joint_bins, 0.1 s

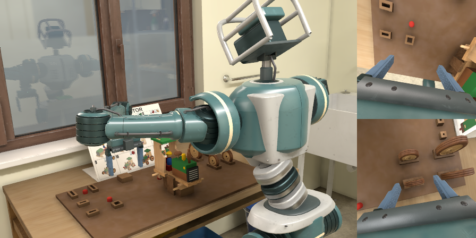R joints 85 67 -100 109 97 -52 -56, 454 -235 101, 19 42 -89, 98 1 21, 80. L joints 111 75 -113 120 93 -85 44, 376 330 164, 0 0 -100, 0 -100 0, 106. Torso joints 354. Base. Camera -710 852 640, 79 -55 -25, -58 -81 -4

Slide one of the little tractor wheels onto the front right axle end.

129 127 121 127 127 134 127 186 128 128 128 128 128 128 128 245 128 128 128 128
